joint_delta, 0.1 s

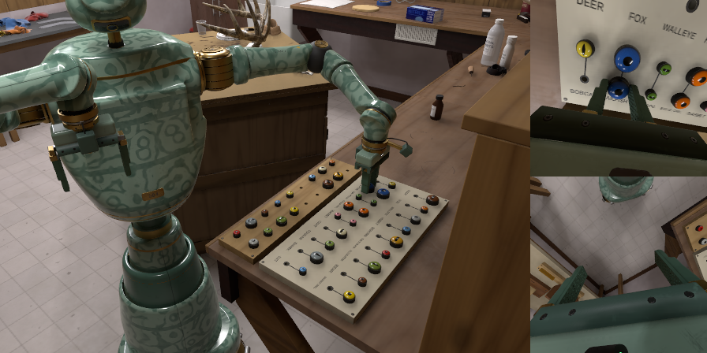R joints 116 38 -85 127 -105 116 -128, 324 -127 236, 0 0 -100, 0 100 0, 110. L joints 99 88 -111 93 -115 86 3, 367 558 15, 0 -1 -100, 41 -91 1, 33. Torso joints 378. Base. Camera 1139 -138 699, -76 36 -54, 45 89 -3

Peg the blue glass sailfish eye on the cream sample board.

L500499500499501499500510 B500500500
